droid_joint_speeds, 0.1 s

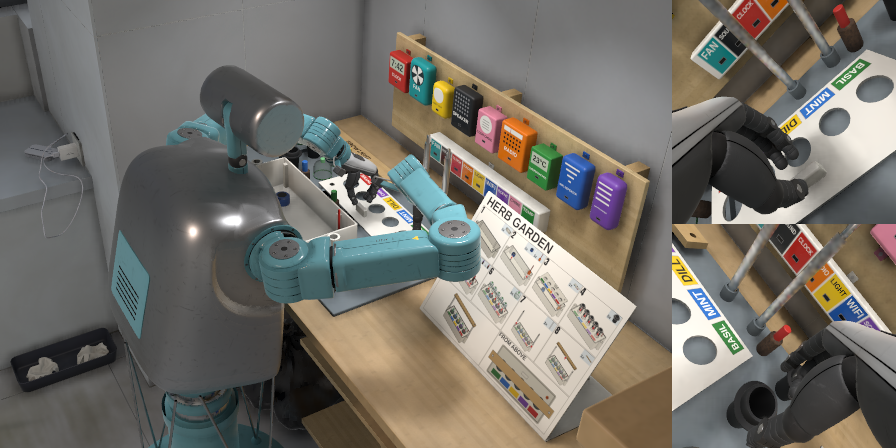R joints 113 31 -95 110 61 -72 70, 562 -63 96, 0 0 -100, 97 26 0, 50, tips 15 6 126, 17 90 128, 5 53 107. L joints 93 47 -77 127 49 -89 76, 522 163 67, 0 0 -100, -100 1 0, 21, tips 15 -29 124, 24 -65 125, 7 -65 125. Torso joints 172. Base. Camera -426 -1315 1193, 42 71 -57, 86 -50 1

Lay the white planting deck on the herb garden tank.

[0.00, 0.00, 0.00, 0.00, 0.00, 0.00, 0.00, 0.00, 0.000, 0.000, 0.000, 0.007, 0.012, -0.001, 0.014, 0.038, -0.003, 0.00, 0.00, 0.00, 0.00, 0.00, 0.00, 0.00, 0.78, 0.000, 0.000, 0.000, 0.000, 0.000, 0.000, 0.000, 0.000, 0.000, 0.000, 0.000, 0.000, 0.00]
